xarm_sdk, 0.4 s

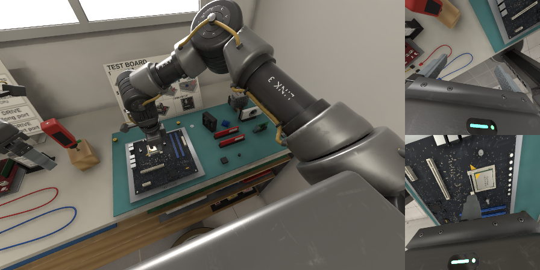R 510 22 68, 0 0 -100, 100 3 0, 0. L 449 301 255, 0 0 -100, -71 -71 0, 110. Base. Head -20 51. Camera 122 -25 570, 60 -22 -77, -35 -94 0
right.set_servo_cartesian([510.0, 21.7, 68.4, 179.7, 0.2, 91.5])
right.set_gripper_position(0)
left.set_servo_cartesian([449.3, 300.9, 254.7, 179.8, 0.1, -45.1])
left.set_gripper_position(850)
base.move(0.0, 0.0, 0.0)
head.move(-20.4, 50.6)

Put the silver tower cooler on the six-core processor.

right.set_servo_cartesian([542.8, -80.9, 95.1, 180.0, 0.0, 90.5])
right.set_gripper_position(422)
left.set_servo_cartesian([449.4, 300.0, 255.0, 179.8, 0.2, -45.0])
head.move(-20.3, 50.6)
